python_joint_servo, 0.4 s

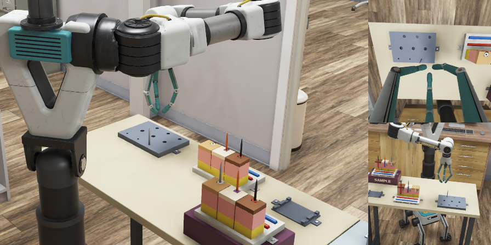R joints 94 44 -104 100 -89 78 28, 489 -148 159, 0 0 -100, -89 -46 0, 18, tips 0 -16 200, 13 7 200, -13 8 200. Torso joints 475. Base. Camera -1150 -524 902, 89 16 -42, 19 -98 3
arm.servo_j([1.640, 0.776, -1.822, 1.750, -1.561, 1.364, 0.488])
arm.gripper.move(0.018)
arm.move_thumb(0.000, -0.016, 0.200)
arm.move_index(0.013, 0.007, 0.200)
arm.move_middle(-0.013, 0.008, 0.200)
torso.move(0.475)
base.move(0.000, 0.000, 0.000)

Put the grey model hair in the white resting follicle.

arm.servo_j([1.541, 0.657, -1.838, 1.639, -1.622, 1.282, 0.514])
